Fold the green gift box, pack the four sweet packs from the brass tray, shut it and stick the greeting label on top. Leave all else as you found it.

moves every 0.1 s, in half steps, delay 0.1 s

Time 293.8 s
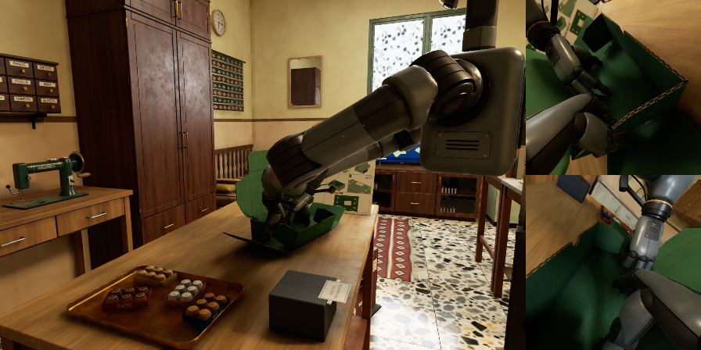C509 R526595541493600504422497437096t517489622i529606623m506607625r482607621e629515556 L503594514457590495458476412021t521464624i524452615m506401625r484419621e515520411

Rm500497501 Lt503480493m500496500
R503528502 Lt504477492m500495500
Lt504474491m500494500
L491520499t505473489
hold
hold
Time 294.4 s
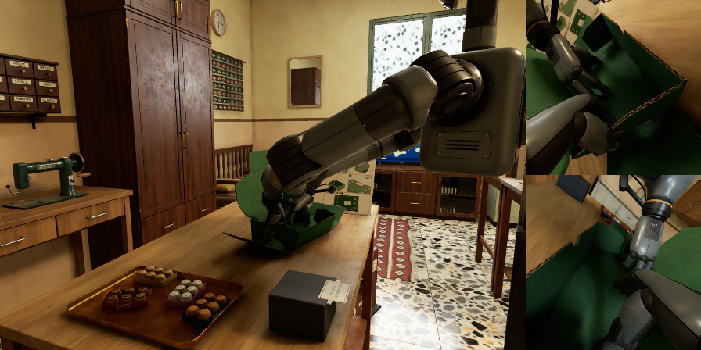C509 R526595541493600504422497437096t517489622i529606623m506607625r482607621e629515556 L502594514457590495459476412021t522463624i524450615m506400624r484419621e515520411

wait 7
Rm500496501
hold
hold
R503492502e504484508 L490524497497502498500
R503454502e512466518 L490526497501504496500
R495422504t500499500m500499500e515458520 L491526496500502497500t501494498m500499500
R498414503t497496500m500502499e516458519 Lt501492496
R498414503m500503499e513460516 L493524495496502499500t501492497m500499501
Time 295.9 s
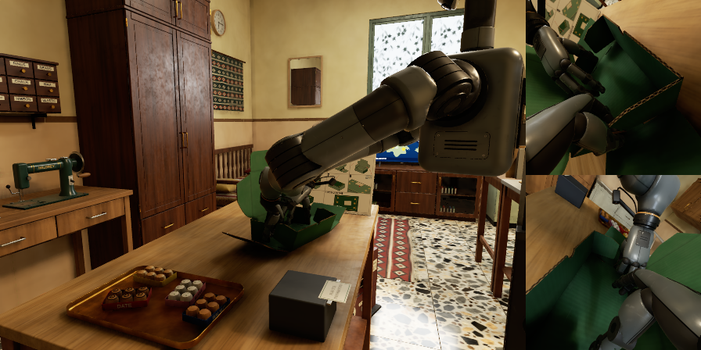C509 R527586541494600504422498437096t521491622i529606623m506604625r482607621e631509559 L502594514459591499457480412021t522463624i524451615m506400624r484419621e514520409

R504420508498504499500e520458517 Lt502488496m500498502
R530442524498518503500t499499500 Lt503481494m500498502
R558466543497534508500 Lt504477492m500497502
R578488556496542512500
R584498562495546514500
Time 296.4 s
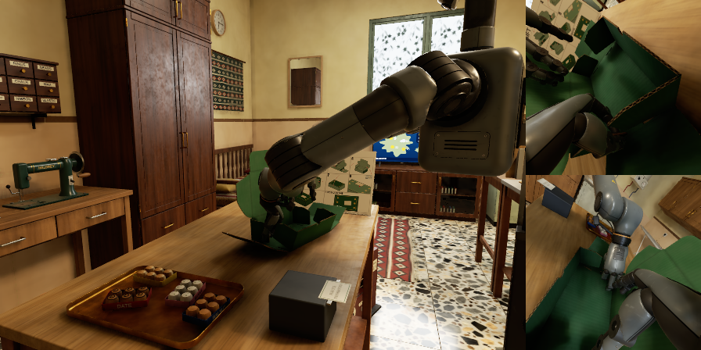C509 R534568546492600504415495448096t517487622i529606623m506607624r482607621e644499563 L502594514460592501456481412022t522465624i524453615m506401625r484419621e514520409

R584504562495548514500 Lt502489497m500497499
R583504559496546512500 L493524493493498500500t503484495m500495498
R583504559496546512500 Lt503480493m500493497
R583502559496546512500 Lt504477492m500493499
R582504558496544512500 Lt504474491m500493500
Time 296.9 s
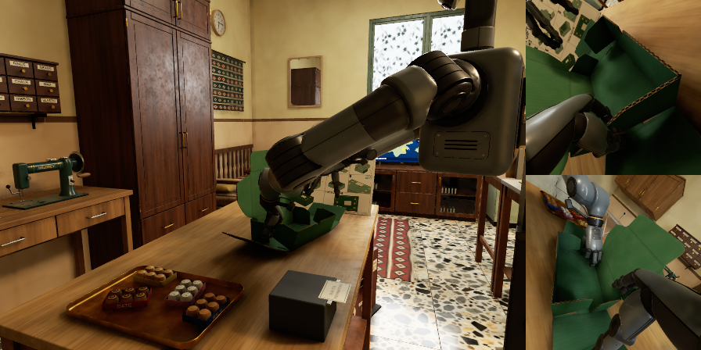C509 R557566562481598507402482489096t517487622i529606623m506607624r482607621e674494559 L502595514460592500456481412023t522465625i524453615m506399623r484419621e515520409

R578504556496544512500 Lt504473490m500498502
R577508554496544512500 L495520497
R575510556496544512500
R561528548497538510500 L495522497
R539554535500530507500
